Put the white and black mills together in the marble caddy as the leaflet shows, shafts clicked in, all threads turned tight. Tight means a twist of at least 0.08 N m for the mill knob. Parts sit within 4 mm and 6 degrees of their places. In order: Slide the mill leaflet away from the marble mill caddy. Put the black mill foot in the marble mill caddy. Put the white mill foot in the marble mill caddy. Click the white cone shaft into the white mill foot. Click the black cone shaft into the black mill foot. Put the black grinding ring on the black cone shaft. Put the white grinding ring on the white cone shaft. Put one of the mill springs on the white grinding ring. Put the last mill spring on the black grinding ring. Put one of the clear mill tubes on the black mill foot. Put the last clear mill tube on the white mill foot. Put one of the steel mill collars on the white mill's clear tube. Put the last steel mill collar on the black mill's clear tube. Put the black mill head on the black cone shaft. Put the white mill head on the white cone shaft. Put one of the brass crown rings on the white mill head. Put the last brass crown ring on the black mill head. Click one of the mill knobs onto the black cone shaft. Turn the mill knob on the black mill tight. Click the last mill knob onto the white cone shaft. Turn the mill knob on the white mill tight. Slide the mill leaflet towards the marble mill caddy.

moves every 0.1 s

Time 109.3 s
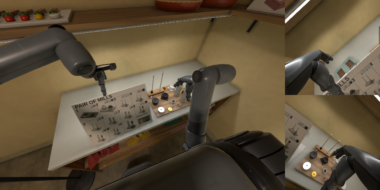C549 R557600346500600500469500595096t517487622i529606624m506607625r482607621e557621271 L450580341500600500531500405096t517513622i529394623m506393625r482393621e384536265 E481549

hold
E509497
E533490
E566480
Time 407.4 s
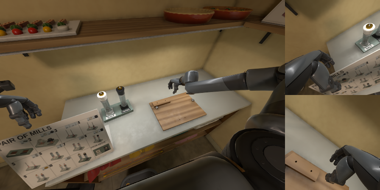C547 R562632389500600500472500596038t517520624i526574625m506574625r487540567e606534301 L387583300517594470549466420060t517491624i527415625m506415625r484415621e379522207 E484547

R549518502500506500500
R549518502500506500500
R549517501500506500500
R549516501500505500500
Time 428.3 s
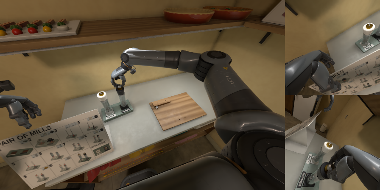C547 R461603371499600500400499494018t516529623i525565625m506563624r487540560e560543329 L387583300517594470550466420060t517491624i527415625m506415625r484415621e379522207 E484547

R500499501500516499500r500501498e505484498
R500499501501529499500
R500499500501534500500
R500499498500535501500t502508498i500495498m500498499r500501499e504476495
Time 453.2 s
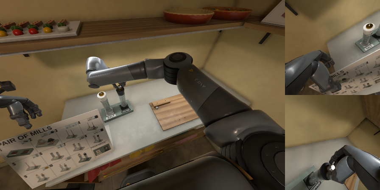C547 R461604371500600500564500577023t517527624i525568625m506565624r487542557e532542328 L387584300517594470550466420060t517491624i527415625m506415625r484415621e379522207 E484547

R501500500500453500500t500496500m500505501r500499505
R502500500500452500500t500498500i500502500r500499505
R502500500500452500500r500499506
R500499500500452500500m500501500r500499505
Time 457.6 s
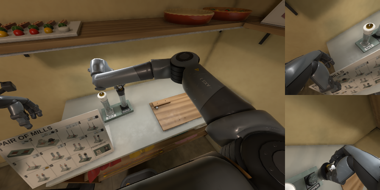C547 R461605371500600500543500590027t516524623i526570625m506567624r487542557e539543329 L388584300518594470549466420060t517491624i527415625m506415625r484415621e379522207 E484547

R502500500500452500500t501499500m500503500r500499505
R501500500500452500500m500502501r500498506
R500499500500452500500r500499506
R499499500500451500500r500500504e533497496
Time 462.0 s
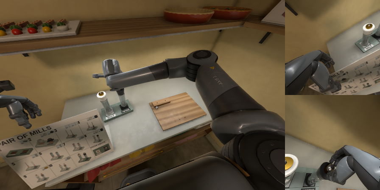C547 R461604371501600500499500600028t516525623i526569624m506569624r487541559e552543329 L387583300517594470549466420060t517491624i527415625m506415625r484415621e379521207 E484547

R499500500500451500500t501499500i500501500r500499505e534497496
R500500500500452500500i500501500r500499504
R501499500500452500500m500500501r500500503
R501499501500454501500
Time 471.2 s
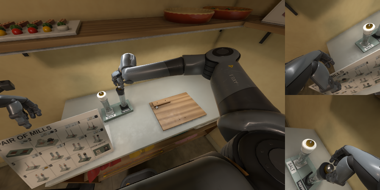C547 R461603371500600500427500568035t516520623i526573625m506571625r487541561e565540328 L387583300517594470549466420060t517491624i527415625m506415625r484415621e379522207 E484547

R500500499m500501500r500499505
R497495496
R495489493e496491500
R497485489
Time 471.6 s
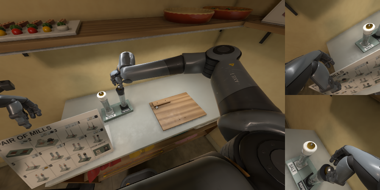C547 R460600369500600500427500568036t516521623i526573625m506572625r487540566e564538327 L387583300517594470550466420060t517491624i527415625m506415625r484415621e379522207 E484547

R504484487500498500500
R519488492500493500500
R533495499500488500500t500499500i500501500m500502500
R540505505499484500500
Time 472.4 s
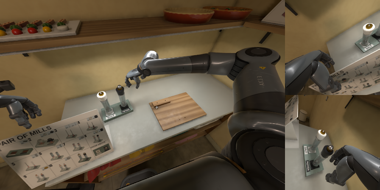C547 R484604370500600500407500537038t516520623i526574625m506574625r487540566e583537320 L387583300517594470550466420060t517491624i527415625m506415625r484415621e379522207 E484547

R535528508500482499500
R536531505500482500500e509512496
R536533503499482500500
R535534498499482499500
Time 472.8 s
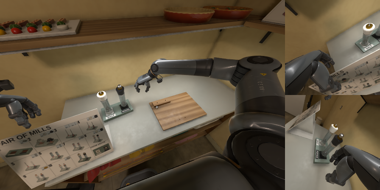C547 R499617373500600499401500511038t516520623i526574625m506574625r487540566e588542318 L387583300517594470549466420060t517491624i527415625m506415625r484415621e379522207 E484547

R535536493500482499500
R536536492500482500500
R536536492500482500500
R535536493501482499500
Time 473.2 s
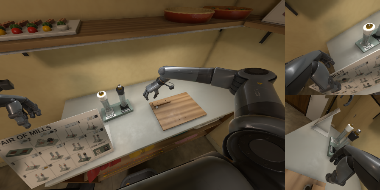C547 R517634369500600499402500481038t516520623i526574625m506574625r487540566e592551316 L387583300517594470550466420060t517491624i527415625m506415625r484415621e379522207 E484547

R532536496501482499500e497516501
R526532499500483500500
R521528501500486500500
R514521501501491499500
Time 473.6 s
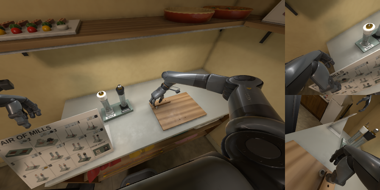C547 R528648368500600500409500459038t516520623i526574625m506574625r487540566e590558316 L387583300517594470549466420060t517491624i527415625m506415625r484415621e379522207 E484547

R508514501501495499500
R504508500
hold
hold
hold
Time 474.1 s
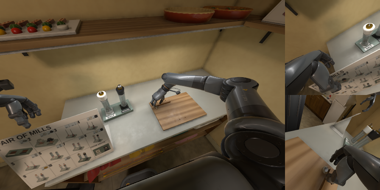C547 R529651369500600500410500456038t516520623i526574625m506574625r487540566e589561316 L387583300517594470550466420060t517491624i527415625m506415625r484415621e379522207 E484547

hold
R499507499t500503500i500496500m500497500
R499514497i500498500m500498500
R500517497t501507499i500496499m500497499r500500499
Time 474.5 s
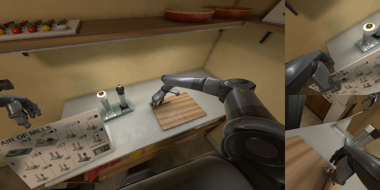C547 R529654368500600500410500456034t517522623i526572625m506572625r487540566e588563316 L387583300517594470549466420060t517491624i527415625m506415625r484415621e379522207 E484547

R500516498t501500500i500498500m500499500r500500501
R499515499t500503499i500497499m500497499r500501500
R500512500t500500501i500499500m500499500r500500501
R500508500t500503500i500496500m500496500
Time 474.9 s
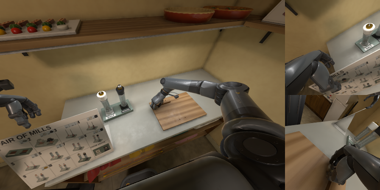C547 R529661368500600500410500456028t517525623i525569624m506570624r487540567e586566317 L387583300517594470549466420060t517491624i527415625m506415625r484415621e379522207 E484547

Rt500503501m500496501
Rt500504500i500496500m500496500
Rt500504500i500496500m500495500
Rt500500499i500501500m500499500
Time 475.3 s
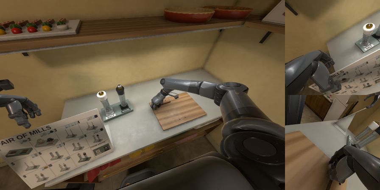C547 R529661368500600500410500456022t517528624i525565625m506566625r487540567e586567317 L387583300517594470550466420060t517491624i527415625m506415625r484415621e379522207 E484547

Rt500504499i500499499m500499499r500500499
Rt501508498i500496499m500497499r500500497
Rt501510498i500494499m500496498
Rr500500497
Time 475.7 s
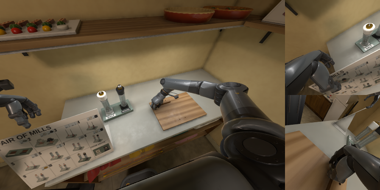C547 R529661368500600500410500456019t517530623i525566625m506565624r487540564e586567317 L387583300517594470549466420060t517491624i527415625m506415625r484415621e379522207 E484547

Rt501508498i499493498m500496498r500500497
R500499500t502508498i499492498m500496499r500500497e499496501
R500493500t502509498r500500497
R500486500t501505499i499494498m500499500r500500497
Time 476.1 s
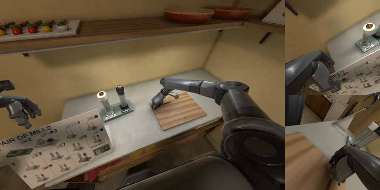C547 R529660368500600500410501456017t517530623i525566625m506563624r487540560e586566317 L387583300517594470549466420060t517491624i527415625m506415625r484415621e379522207 E484547

R499483500t501506499
R496480499r500501498
R486478495500502501500t502509498i499493499m500499500r500501498
R475476491500505501500t502507498i499494499
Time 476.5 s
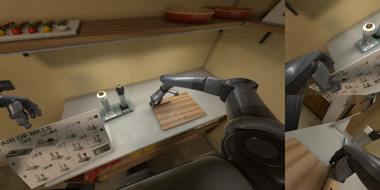C547 R524651366500600501409500458018t517530623i525565625m506563624r487541558e589562316 L387583300517594470549466420060t517491624i527415625m506415625r484415621e379522207 E484547

R466474487501507500500r500501499e504482501
R460472485501508500500e502481502
R458471484500508501500r500502499e499483503
R458471484500508501500
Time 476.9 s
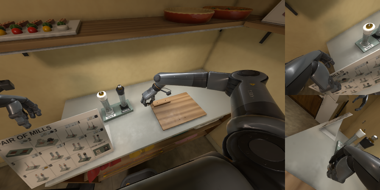C547 R507638360500600501405500469018t517530623i525566625m506563624r486543556e590554317 L388583300517594470549466420060t517491624i527415625m506415625r484415621e379522207 E484547

R458470485500509501500
R458470486500509501500
R458470486500509500500
R457469487500509500500e484482509
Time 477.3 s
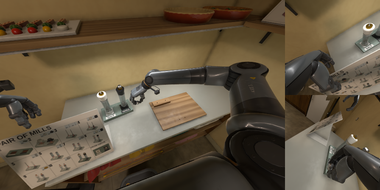C547 R489625354500600502401501483018t517530623i525566625m506563624r486543556e586548319 L387583300517594470550466420060t517491624i527415625m506415625r484415621e379522207 E484547

R457470489500510501500
R456471491500511501500
R455472495499511500500
R454473500499512500500
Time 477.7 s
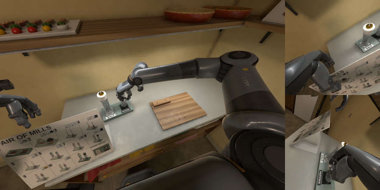C547 R469612351501600501400501499018t517530623i525566625m506563624r486543556e576541324 L387583300517594470550466420060t517491624i527415625m506415625r484415621e379522207 E484547

R453475506499514501500
R453477510499515501500
R454479515500516501500t501509498i499492498e459491508
R456480519500516501500t501510497m500498499
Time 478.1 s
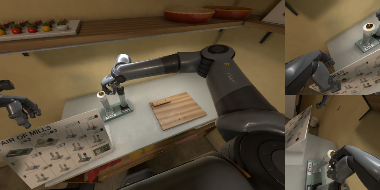C547 R448603356500600500402500522018t517530623i525565625m506563624r486543556e560538328 L387583300517594470550466420060t517491624i527415625m506415625r484415621e379522207 E484547

R461483519500516501500i499492497
R468488517500514501500i499491497
R478493511501510501500t502510498
R487497504501506500500
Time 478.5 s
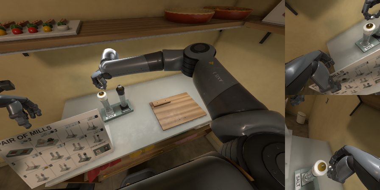C547 R436598362500600500408500539017t516530623i525565624m506563624r486543556e545537329 L388583300517594470549466420060t517491624i527415625m506415625r484415621e379522207 E484547

R494499501500503500500t502509498i499492498m500499500
Rt502507498i499493498
hold
hold
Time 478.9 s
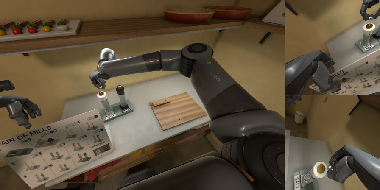C547 R435598362500600500409500540018t517530623i525565624m506563624r486543556e543537329 L387583300517594470549466420060t517491624i527415625m506415625r484415621e379522207 E484547

R500501499
R500501496
R500501494
R499501494
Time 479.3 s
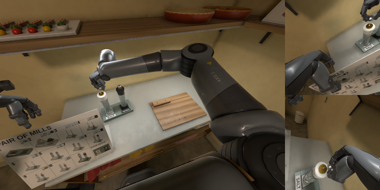C547 R434599360500600500409500540018t517530623i525565624m506563624r486543556e544537329 L387583300517594470549466420060t517491624i527415625m506415625r484415621e379522207 E484547

R499502495
R499502495
R499502495
R499501494
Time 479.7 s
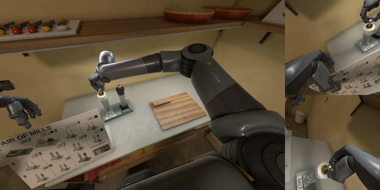C547 R434600358500600500409500540018t517530623i525565624m506563624r486543556e544537329 L387583300517594470549466420060t517491624i527415625m506415625r484415621e379522207 E484547

R499501494m500500501
R500501496
R500502499
R500503500
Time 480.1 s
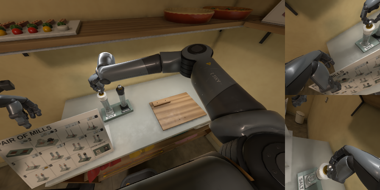C547 R434600357500600500409500540018t517530623i525565624m506563625r486543556e544538329 L387583300517594470549466420060t517491624i527415625m506415625r484415621e379522207 E484547

R500504500
R500503500
R500503500
hold
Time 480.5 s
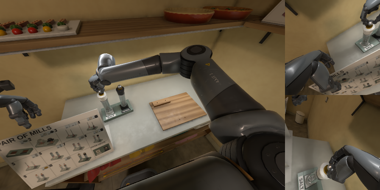C547 R434602357500600500409500540018t517530623i525565624m506563625r486543556e543538329 L387583300517594470550466420060t517491624i527415625m506415625r484415621e379522207 E484547

R500500500
Rt502509498m500499499
hold
hold
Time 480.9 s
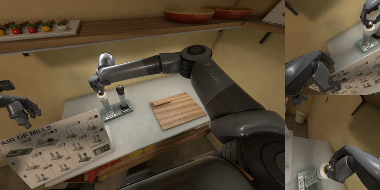C547 R434601357500600500409500540018t517530623i525565624m506563624r486543556e543538329 L387583300517594470549466420060t517491624i527415625m506415625r484415621e379522207 E484547

hold
hold
R500496500t502507499
R500492500
R500493500
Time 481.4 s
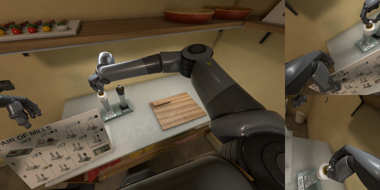C547 R433599357500600500409500540018t517529624i525565624m506563624r486543556e544538329 L388583300517594470549466420060t517491624i527415625m506415625r484415621e379522207 E484547

hold
hold
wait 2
R500501501
R500502501499500500500
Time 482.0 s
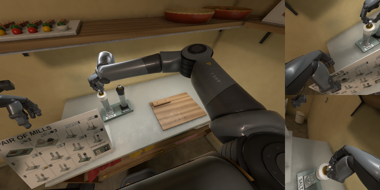C547 R433599357500600500409500540018t517529624i525565624m506563624r486543556e543538329 L387583300517594470549466420060t517491624i527415625m506415625r484415621e379522207 E484547

R500503501
R500503500
R501503500
R501503500
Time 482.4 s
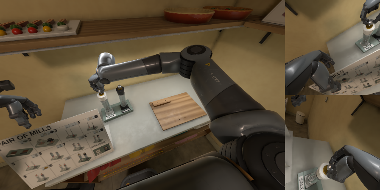C547 R434601357500600499409501540018t517529624i525565624m506563624r486543556e543538329 L387583300517594470549466420060t517491624i527415625m506415625r484415621e379522207 E484547

R500503500
R500503499
R500505499
R500500500t501510497i499493498
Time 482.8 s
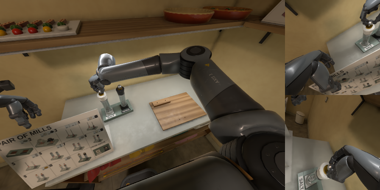C547 R433602357500600499409500540018t517529624i525565624m506563624r486543556e543539329 L387583300517594470550466420060t517491624i527415625m506415625r484415621e379522207 E484547

hold
hold
Rt502509498i499492498
hold
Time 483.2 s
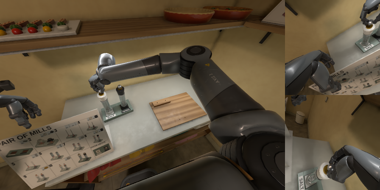C547 R434602357500600499409501540018t517530623i525565624m506563624r486543556e543539329 L387583300517594470549466420060t517491624i527415625m506415625r484415621e379522207 E484547

hold
R500495500t502507498i499493498
R500491500
R500492500
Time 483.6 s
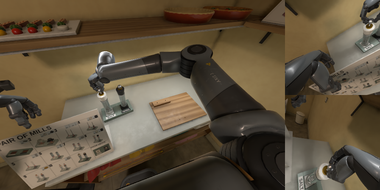C547 R434599357500600499409500540018t517529623i525565624m506563624r486543556e543538329 L388583300517594470549466420060t517491624i527415625m506415625r484415621e379522207 E484547

hold
hold
hold
R500501500500500499500
R499502499
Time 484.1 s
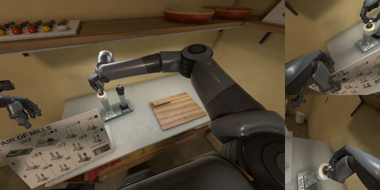C547 R434599357501600499409501540018t517529623i525565624m506563624r486543556e543538329 L387583300517594470549466420060t517491624i527415625m506415625r484415621e379522207 E484547

R498502498
R499503499
R500503500
R501503500
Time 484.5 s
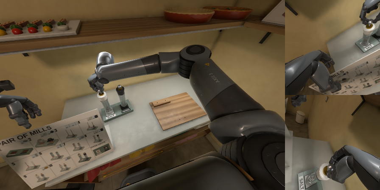C547 R433600357501600499409501540018t517529623i525565624m506563624r486543556e542538329 L388583300517594470549466420060t517491624i527415625m506415625r484415621e379522207 E484547

R501503500
R500503500
R500503500
hold
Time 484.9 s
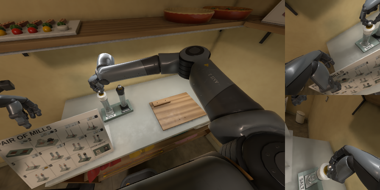C547 R433602357501600499409501540018t517529623i525565624m506563624r486543556e542539329 L387583300517594470550466420060t517491624i527415625m506415625r484415621e379522207 E484547

R500501500
R500502500
R501503500
R501503500
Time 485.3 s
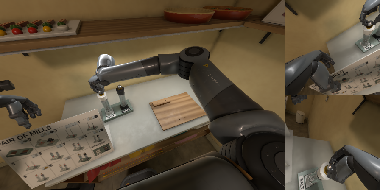C547 R433603357501600499409501540018t517529623i525565624m506563624r486543556e542540329 L387583300517594470549466420060t517491624i527415625m506415625r484415621e379522207 E484547

R500502500
R500501499
hold
hold
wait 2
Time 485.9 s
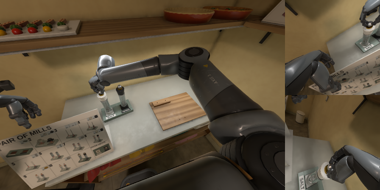C547 R433603357501600499409501540018t517529623i525565624m506563624r486543556e542540329 L387583300517594470549466420060t517491624i527415625m506415625r484415621e379522207 E484547

R500501499501520500500e500512501
R500501499501540500500 Le500500500
R499501499501547501500
R499501498501548501500t501509498e474501496
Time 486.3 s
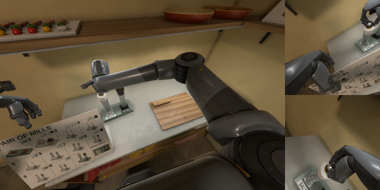C547 R433603357501600500437501577018t517529623i525565624m506563624r486543556e539544329 L387583300517594470549465420060t517491624i527415625m506415625r484415621e379522207 E484547

R499501499500548500500t501510498i499492498m500499500
R498501499500547500500t502511498m500498500
R499501499500547500500m500498499e458503487
R499501498500548500500e454499482
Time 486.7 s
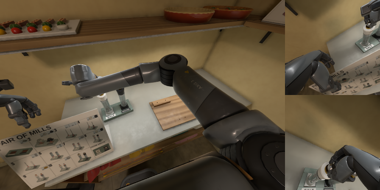C547 R433603357500600499503501600017t516530623i525565624m506563625r486543556e523545325 L387583300517594470550466420060t517491624i527415625m506415625r484415621e379522207 E484547

R499501498500548500500
R499501499500547499500
R499502499500543499500e453507468
R499502498500538500500e454499463 Le500500500
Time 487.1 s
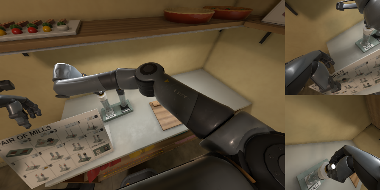C547 R432603357500600500566500575017t516530623i525565624m506563624r486543556e503546314 L388583300517594470549466420060t517491624i527415625m506415625r484415621e379522207 E484547

R500501498500528500500t502506499i500495499m500499500
R500501498500515500500t500501500i500499500m500499500
Rt500499500i500501500m500501500
Rt500498500i500501500m500502500
